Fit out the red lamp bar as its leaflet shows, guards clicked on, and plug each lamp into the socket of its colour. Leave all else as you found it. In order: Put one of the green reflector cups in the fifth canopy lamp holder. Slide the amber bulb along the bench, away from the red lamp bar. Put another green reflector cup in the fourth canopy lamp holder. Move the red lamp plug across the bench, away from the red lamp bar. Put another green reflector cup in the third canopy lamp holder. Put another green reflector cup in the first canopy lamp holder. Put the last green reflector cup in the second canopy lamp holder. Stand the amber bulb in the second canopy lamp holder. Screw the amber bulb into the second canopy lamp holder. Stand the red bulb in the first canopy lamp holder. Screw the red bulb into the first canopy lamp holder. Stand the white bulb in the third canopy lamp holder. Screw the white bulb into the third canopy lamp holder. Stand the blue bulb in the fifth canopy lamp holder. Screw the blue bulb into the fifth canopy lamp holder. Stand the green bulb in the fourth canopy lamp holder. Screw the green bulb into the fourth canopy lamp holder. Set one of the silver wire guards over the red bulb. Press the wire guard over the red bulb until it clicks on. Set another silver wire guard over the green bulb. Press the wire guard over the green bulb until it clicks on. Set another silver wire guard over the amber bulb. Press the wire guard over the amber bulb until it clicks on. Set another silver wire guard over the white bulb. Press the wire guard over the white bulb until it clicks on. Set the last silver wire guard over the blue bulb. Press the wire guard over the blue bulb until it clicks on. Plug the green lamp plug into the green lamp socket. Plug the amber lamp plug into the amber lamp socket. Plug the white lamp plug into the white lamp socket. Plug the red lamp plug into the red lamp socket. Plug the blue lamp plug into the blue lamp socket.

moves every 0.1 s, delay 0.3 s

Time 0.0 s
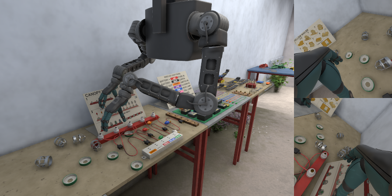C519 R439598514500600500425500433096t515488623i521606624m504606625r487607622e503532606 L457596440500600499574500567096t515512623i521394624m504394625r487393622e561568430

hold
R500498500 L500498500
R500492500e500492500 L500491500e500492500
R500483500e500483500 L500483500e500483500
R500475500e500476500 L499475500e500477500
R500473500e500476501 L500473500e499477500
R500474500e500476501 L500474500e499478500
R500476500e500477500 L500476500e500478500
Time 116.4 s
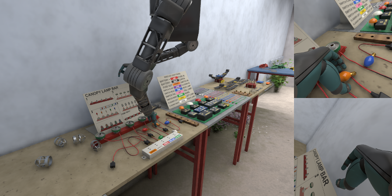C519 R453565565443581487421442482016t515525625i515569626m507544574r490540566e581510597 L509642527529596503508500400042t515482624i524425626m506425625r490460566e489537434

Lt500488500i500513500m500512500
Lt500490500i500507499m500507500
Lt500502500m500505500
Lt501494498i499506498m500504498r500500499
Lt501487496i499509498m500507497r500500497
Lt502481494i498510497m499508496
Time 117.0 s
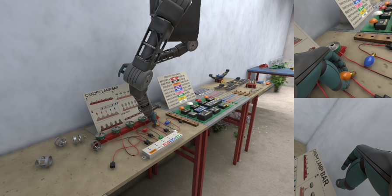C519 R453565565443581487421442482016t515525625i515569626m507544574r490540566e581510597 L509641527529596503508501400021t515472625i524437626m506435626r490460566e489537434

Lt502482495r500500497
Lr500500497
hold
Lr500500497
hold
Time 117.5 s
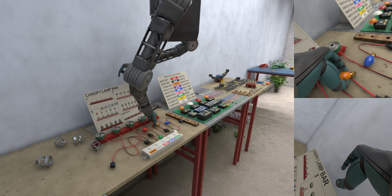C519 R453565565443581487421442482016t515525625i515569626m507544574r490540566e581510597 L509642527529596503508500400019t515472624i523439625m506438625r490459563e489537434

Lr500499497
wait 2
L500498500r500499498e498499499
L500494500e499499496
L500488500e500499491
L500483499500500501500
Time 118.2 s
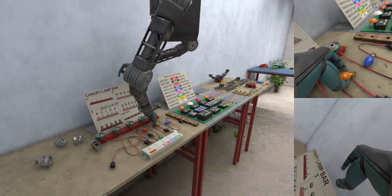C519 R453565565443581487421442482016t515525625i515569626m507544574r490540566e581510597 L509641527529596503508500400019t515472624i523439625m506438625r490458558e489537434

L496477498499500504500
L490472495499499509500
L480468491498497516500
L473468486497496522500
L464470482495495527500
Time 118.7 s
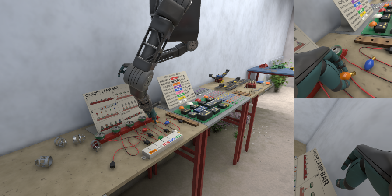C519 R453565565443581487421442482016t515525625i515569626m507544574r490540566e581510597 L509635527527596502507500400019t515472624i523439625m506438625r490458556e490537428

L457474480494495531500
L452480478494494533500e521501482
L451485477493494533500
L449490477492494533500
L449494477492494533500
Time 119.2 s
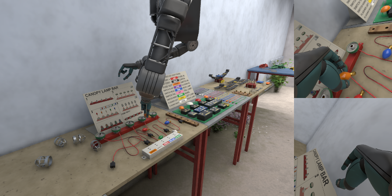C519 R453565565443581487421442482016t515525625i515569626m507544574r490540566e581510597 L492620519489599496515497401019t515472624i523439625m506438625r490458556e503539412

L449501477491494533500e509504505
L450506477490493531500e504505511
L454509481491494528500e500506516
L462510484493495524500e498506517
L473509488494497517500
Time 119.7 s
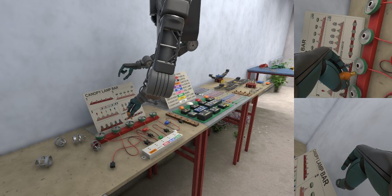C519 R453565565443581487421442482016t515525625i515569626m507544574r490540566e581510597 L465614506440577479528496404019t515472624i523439625m506438625r490458556e510540409

L482506493496498511500
L491503497498499506500
hold
hold
hold
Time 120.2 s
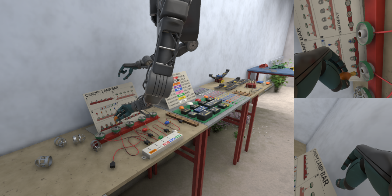C519 R453565565443581487421442482016t515525625i515569626m507544574r490540566e581510597 L448617497420548465538496407019t515472624i523439625m506438625r490458556e510542416

L500504500500502500500
L501507501500503500500
L500512500500504501500
L501515501500505501500
L500516501
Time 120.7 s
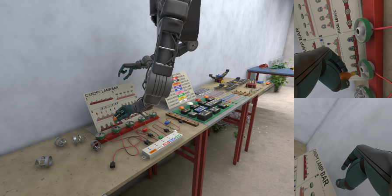C519 R453565565443581487421442482016t515525625i515569626m507544574r490540566e581510597 L447618497418546466537497407019t515472624i523439625m506438625r490458556e509542417

L500513501
L500510500
L501506500
hold
hold
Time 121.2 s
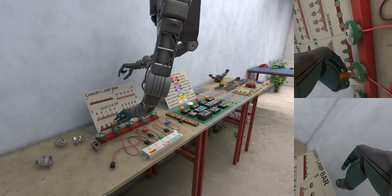C519 R453565565443581487421442482016t515525625i515569626m507544574r490540566e581510597 L447624498416545470532497405019t515472624i523439625m506438625r490458556e508542419

Lt501487497i499507498m500505498r500499499
Lt500496499i500502499m500502499r500499500
Lt500501500i500499500m500499500r500501500
Lt500503500i500497500m500497500r500501501
Lt500505500i500495500m500495500
Lt500508500i500488500m500490500r500501504
Lt500505500i500490500r500501505
Li500494500r500502506
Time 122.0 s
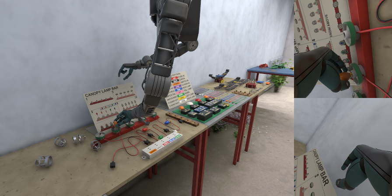C519 R453565565443581487421442482016t515525625i515569626m507544574r490540566e581510597 L447625498416545470532497405023t515475624i523437625m506436625r490458557e509543420

Lr500501505
Lt500499500m501500500r500500504
L500500500501499500500r500500503
L499500500501496498500
L499500501501490495500
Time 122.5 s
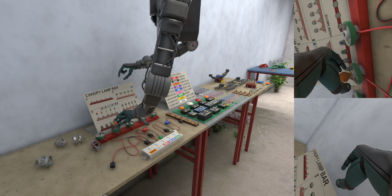C519 R453565565443581487421442482016t515525625i515569626m507544574r490540566e581510597 L447625498416545470532497405039t515480624i523427625m506426625r490460564e509543420

L497498503502481491500
L496498504504472486500
L494497504507464483500
L494497503509459481500e506504539
L494497502512457481500
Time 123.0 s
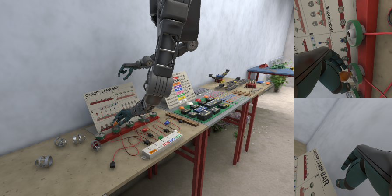C519 R453565565443581487421442482016t515525625i515569626m507544574r490540566e581510597 L446625498427553457549496413038t515479624i523427625m507427625r490460566e511544424

L493497500514457482500
L493498498517458484500
L493498497518458486500e493497519
L494499495520458489500e487497507
L494498494521459492500e487498497
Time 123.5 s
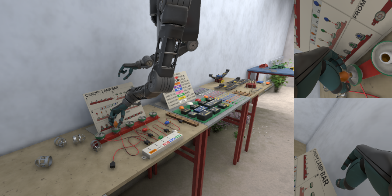C519 R453565565443581487421442482016t515525625i515569626m507544574r490540566e581510597 L446625497488579440592486463038t515479624i523427625m507427625r490460566e514546442

L496498494522460495500e499500494
L498499494522461497500
L499500495521464500500
L499500495518469502500
L500500496512478502500
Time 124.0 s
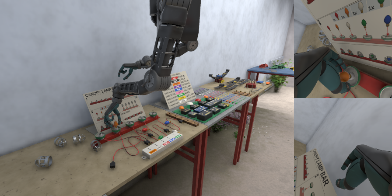C519 R453565565443581487421442482016t515525625i515569626m507544574r490540566e581510597 L445625497532593482593473524038t515479624i523427625m507427625r490460566e510545445

L500500498508486502500
L500500499504493502500
hold
hold
hold
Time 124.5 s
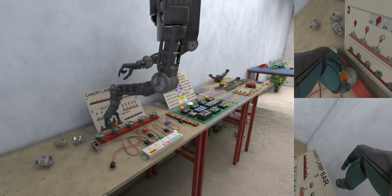C519 R453565565443581487421442482016t515525625i515569626m507544574r490540566e581510597 L445625496529594519577465553038t515479624i523427625m507427625r490460566e519546444

L500499501t500495500i500504500m500504500
L501499502500501500500
L501499502i500504500m500504500
Lt500496500i500504500m500504500
Lt500496500i500504500m500504500
Lt500496500i500504500m500504500
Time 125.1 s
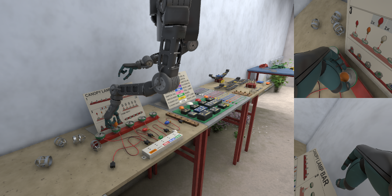C519 R453565565443581487421442482016t515525625i515569626m507544574r490540566e581510597 L445625496528594519577466553032t515476624i523430625m507430625r490460566e520546443

L500500500500502500500t500501500i500504500m500504500
L500500500500506500500i500504500m500504501
L499500501500518500500i500504500m500499500
L500500502500531500500i500505500
L500500503500545500500t500496499i500501499m500503499e483498473
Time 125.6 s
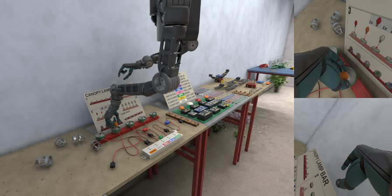C519 R453565565443581487421442482016t515525625i515569626m507544574r490540566e581510597 L446625497529594519578466552023t515473625i523435625m507435625r490460566e520546443

L501500503500553499500t501488497i499504498m499507498r500500498
L501500503501557499500t502482495i499507497m499510497r500500497
L502500504501558499500t501480494i499509497m499510496
L502500503501559500500r500500497
L502500503501559500500t500483495i498509497r500500497
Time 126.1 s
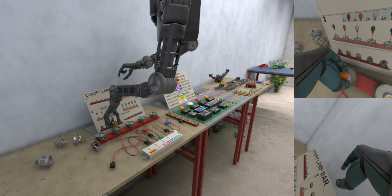C519 R453565565443581487421442482016t515525625i515569626m507544574r490540566e581510597 L446625497534594499594466501021t516473624i524438625m506436625r490460566e514546434

L503500502501558499500
L503500501501558499500t499483495r500500497
L503500501501558499500
L504500500501558499500r500499497
L503500500501558499500
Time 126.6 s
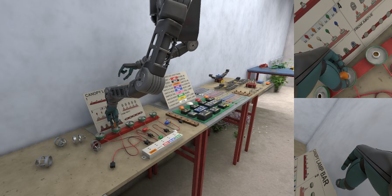C519 R453565565443581487421442482016t515525625i515569626m507544574r490540566e581510597 L446625497518594470551465421018t516471624i523439625m505437625r490460561e499541424

L503500499501559500500
L503500499501559500500t499483495r500499499
L503499498500559499500
L503499498500559499500
L502500497500559499500t498483495r500499499
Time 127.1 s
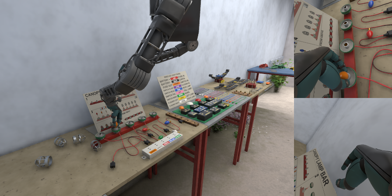C519 R453565565443581487421442482016t515525625i515569626m507544574r490540566e581510597 L446625497485594469460466415018t516471624i523439625m505438625r490459557e486534426

L502500497501558499500e484489513
L501500497500558499500
L501500497500556500500
L501500498500552500500
L501499498500541499500
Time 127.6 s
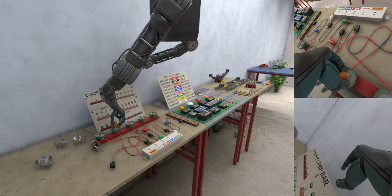C519 R453565565443581487421442482016t515525625i515569626m507544574r490540566e581510597 L446625497466594496407466489018t515471624i523439625m505438625r490457556e477529432

L502499499500528499500
L502500500500514499500t498482494i499507498
L503500500500505500500
hold
L503500500500500500500
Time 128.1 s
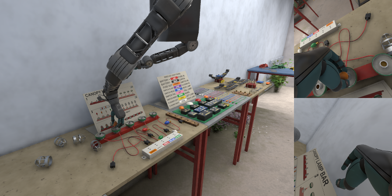C519 R452565565443581487421442482016t515525625i515569626m507544574r490540566e581510597 L446625497473594521426466558018t515471624i523439625m505438625r490457556e472525435

hold
hold
L503499500500498500500t499491498i500503499m500504499
L504499501500493500500t501500500i500501500m500501500
L504500501500481500500t500502500i500498500m500498500
L503500502500468500500t500504500i500496500m500496500
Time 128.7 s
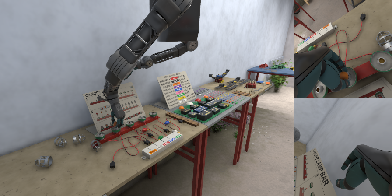C519 R452565565443581487421442482016t515525625i515569626m507544574r490540566e581510597 L446625497474594522429466561018t515472624i523439625m505438625r490457556e472525435

L502500503500455500500t499506500i500490500m500491500r500501502e507506496
L501500504499447500500t500505500r500501505
L500500504499443500500t500503500m501495500r500503506
L500500504500442500500t500499500r500502506
L499499503500442501500t500499500r500501505
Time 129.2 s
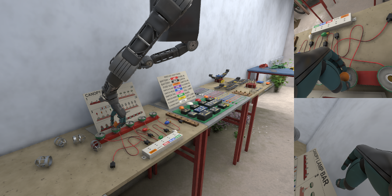C519 R453565565443581487421442482016t515525625i515569626m507544574r490540566e581510597 L447625497467594507408466520031t515478624i524432625m505431625r490458557e474527434

L498500503499442501500r500500504
L498500504499442500500
L497500503500441500500
L497499502500441501500
L496500501499442501500
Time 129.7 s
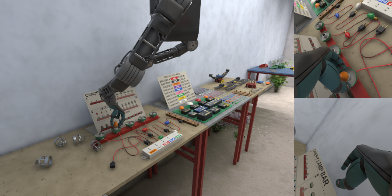C519 R453565565443581487421442482016t515525625i515569626m507544574r490540566e581510597 L446625497476594475434466434035t515479624i523429625m506428625r490460565e481532429

L497500501500442500500
L497500500500442500500
L497499499500442500500
L497499499499442500500e528513505
L497500499499441501500
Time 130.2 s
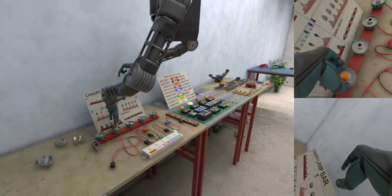C519 R453565565443581487421442482016t515525625i515569626m507544574r490540566e581510597 L446625498508594467521466409035t515479624i523429625m506428625r490460566e492537424

L498500498499441501500
L499500498500441501500
L499499498500442500500
L500500497499444500500e522505528
L500500497499448500500
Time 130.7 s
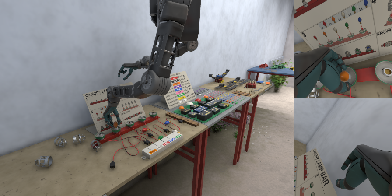C519 R453565565443581487421442482016t515525625i515569626m507544574r490540566e581510597 L446625497533594489589465470035t515479624i523429625m506428625r490460566e507544427

L501500498499460500500
L501500500499473500500
L500500500499486500500
L500500500
hold
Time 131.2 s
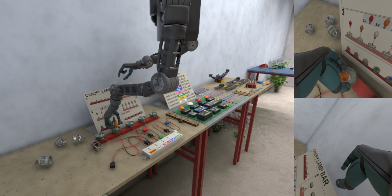C519 R453565565443581487421442482016t515525625i515569626m507544574r490540566e581510597 L446625497530594517582465546035t515479624i523429625m506428625r490460566e518546440

hold
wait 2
Lt500495500i500504500m500505500
hold
Lt500495500m500505500
Lt500496500i500504500m500505500
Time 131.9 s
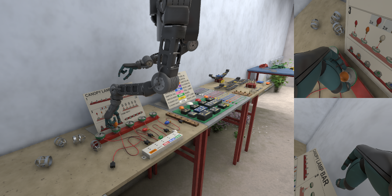C519 R453565565443581487421442482016t515525625i515569626m507544574r490540566e581510597 L446625497529594519578466553035t515479624i523429625m506428625r490460566e519546443

Lt500496500i500504500m500505500
Lt500499500i500504500m500505500
Lt500501500i500504501m500500499
Li500504500
Li500505500
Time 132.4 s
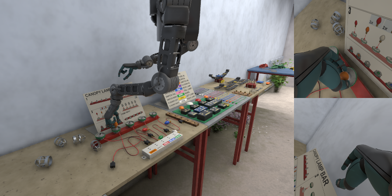C519 R453565565443581487421442482016t515525625i515569626m507544574r490540566e581510597 L446625497529594519578466553023t515473625i524435625m506435626r490460566e519546443

Lt500495499i500503499m500503500
Lt501488497i499505498m500506499r500499498
Lt501487497i499506498r500500497
Lt501486496i499507497m499507497
Lr500500497
Lr500500497
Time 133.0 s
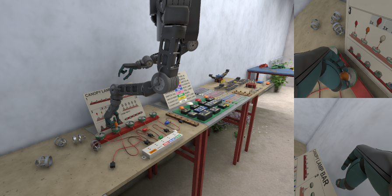C519 R453565565443581487421442482016t515525625i515569626m507544574r490540566e581510597 L446625497529594519578466553021t515473624i524438626m507436625r490460566e519546443

hold
L500499500500501500500r500500497
L500499501500507500500
L500500501500516500500
L499500502501531500500t500487497i498508498r500499498
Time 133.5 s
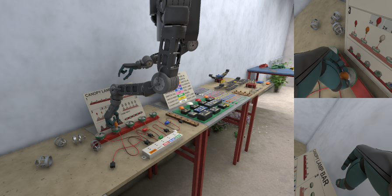C519 R453565565443581487421442482016t515525625i515569626m507544574r490540566e581510597 L446625497529594519578466553019t515472624i524438625m506437625r490460561e519546443

L500500503501543500500e484498473
L500500503500551500500
L501500503500554500500r500499499
L502500503501555499500t500485496m500508497r500499499
L502500502501556499500t500483495i499509497m500509497
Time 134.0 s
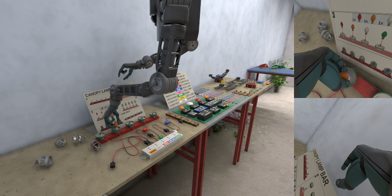C519 R453565565443581487421442482016t515525625i515569626m507544574r490540566e581510597 L446625497534594507592466520019t516471624i524438625m506437625r490459558e515546436

L503500502501556499500t500481494i499511497m500510496r500499499
L503500502501556500500
L503500501501556500500i498510497
L503500500500556500500
L503500500500556499500
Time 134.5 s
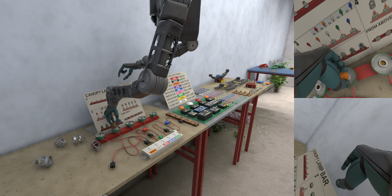C519 R453565565443581487421442482016t515525625i515569626m507544574r490540566e581510597 L446625498525594476569465437019t516471624i524438625m506437625r490458556e503542425

L503500500500556499500
L503500499501556499500
L503500498501556499500
L503500498501556499500
L502500498500556500500
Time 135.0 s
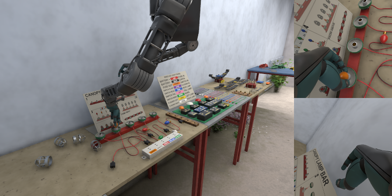C519 R453565565443581487421442482016t515525625i515569626m507544574r490540566e581510597 L446625498495594466487465407018t516471624i524439625m505437625r490457556e488535424

L502500498500556500500
L502500497500556500500
L501499497500556499500e484489512
L501499497500555499500
L500500497500554499500
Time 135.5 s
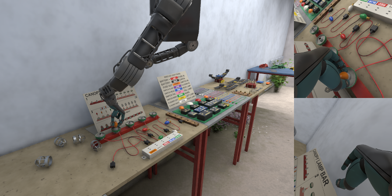C519 R453565565443581487421442482016t515525625i515569626m507544574r490540566e581510597 L446625497469594484416465458018t516471624i524439625m505437625r490457556e479531430

L501500498501550499500
L501500498500539499500t499481494
L501499499500526500500
L502500500500513500500
hold
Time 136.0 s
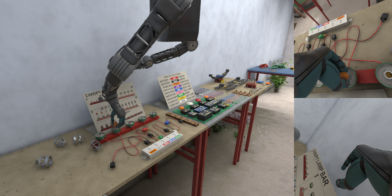C519 R452565565443581487421442482016t515525625i515569626m507544574r490540566e581510597 L446625497469594515416466542018t516471624i524439625m505437625r490457556e473526434

hold
L503499500500498500500t498486496i499507498m500507497
L503499501500494500500t499495499i500502499m500502499
L503500501500482500500t500501500i500499500m500499500
L503500503500468500500t500503500i500497500m500497500
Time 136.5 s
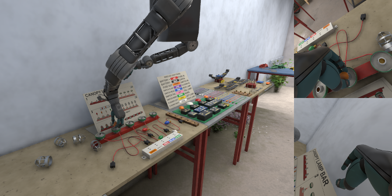C519 R452565565443581487421442482016t515525625i515569626m507544574r490540566e581510597 L446625497474594522429466561018t516471624i524439625m505437625r490457556e472525435

L503500504500454500500t500504500i499495500m500495500
L502499504499446500500t500507500i500489500m500492500r500502504e509507493
L500500503499442500500t500505500i500492500r500503506
L499499504500442500500t500502500i500495500m501497500r500502508
L499500504500442500500t500499500
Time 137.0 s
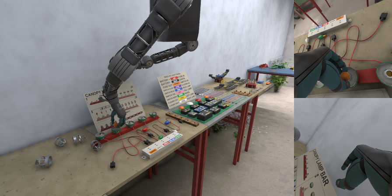C519 R453565565443581487421442482016t515525625i515569626m507544574r490540566e581510597 L447625497467594511411466529025t515475625i524436625m506434625r490457556e474527434

L499500503500442500500r500500504
L497500503499442501500
L497500502499442501500
L497500502499442500500r500500501
L497500501500442500500
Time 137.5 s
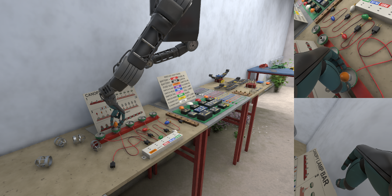C519 R453565565443581487421442482016t515525625i515569626m507544574r490540566e581510597 L447625498474594478427466440035t515479625i524428625m506428625r490460564e481532428

L497500501500441501500
L496500500500441501500
L497500500500442500500
L497499499499442500500
L497499498499442500500e529512510
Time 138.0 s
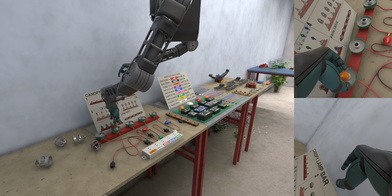C519 R453565565443581487421442482016t515525625i515569626m507544574r490540566e581510597 L446625497505594466512465407035t515478625i524428625m507429625r490460566e492537423

L498499498499441501500
L498500497499441501500
L500500498500442501500
L500500498500444500500e523506527
L500500497499448500500
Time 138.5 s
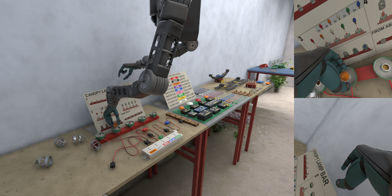C519 R453565565443581487421442482016t515525625i515569626m507544574r490540566e581510597 L445625497532594485585465461035t515478625i524428625m507429625r490460566e506543427

L500500499499460500500
L501500500499473500500
L501500500499486500500
hold
hold
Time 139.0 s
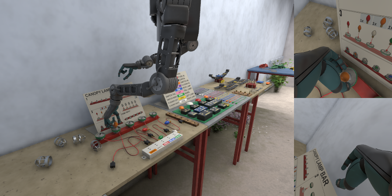C519 R453565565443581487421442482016t515525625i515569626m507544574r490540566e581510597 L445625497531594516583465543035t515478625i524428625m507429625r490460566e517546439

hold
Lt500494500i500505500m500505500
hold
Li500506500m500505500
Lt500495500i500506500m500505500
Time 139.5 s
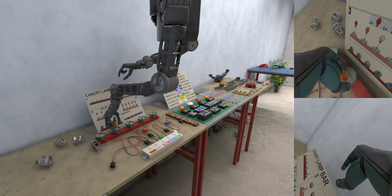C519 R453565565443581487421442482016t515525625i515569626m507544574r490540566e581510597 L446625497529594519577466553035t515478625i524428625m507429625r490460566e518546442

Lt500495500i500506500m500505500
Lt500498500i500506500m499500500
Lt500495498i499503499m500502499
Lt501485495i499507497m500507497r500500498
Lt502481494i498508497m500509497r500500497
